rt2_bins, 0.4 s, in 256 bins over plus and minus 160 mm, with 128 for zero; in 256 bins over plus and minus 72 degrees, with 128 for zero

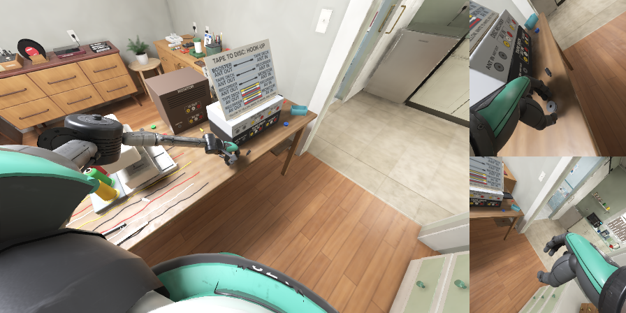R 314 -398 544, 14 0 -99, 99 0 14, 44, tips 16 17 125, 24 76 125, 6 76 125, -10 40 66, -21 39 59. L 545 217 20, 0 0 -100, -95 33 0, 37, tips 15 -21 124, 23 -73 125, 7 -73 125, -10 -40 66, -21 -39 59. Base. Head 20 48. Camera 94 27 644, 59 23 -77, 34 -94 -2

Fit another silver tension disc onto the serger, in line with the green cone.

0 128 128 128 128 128 128 138 128 128 128 128 128 128 128 128 128 128 128 128 128 128 128 128 128 125 128 128 128 156 128 129 128 128 128 128 127 128 128 128 128 128 128 128 128 128 128 128 128 128
